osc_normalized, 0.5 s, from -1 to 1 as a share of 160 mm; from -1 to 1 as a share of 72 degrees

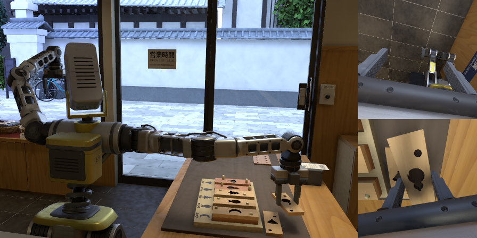R -28 -762 930, 0 -1 -100, 26 -97 1, 51. L 432 377 1220, 0 0 -100, 0 -100 0, 110. Base. Camera -1086 -583 1403, 96 19 -19, 19 -98 2

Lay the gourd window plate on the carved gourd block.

[0.526, 0.543, 0.024, 0.001, -0.002, 0.514, 0.25, 0.000, 0.000, 0.000, 0.000, 0.000, 0.000, -1.00, 0.000, 0.000, 0.000]
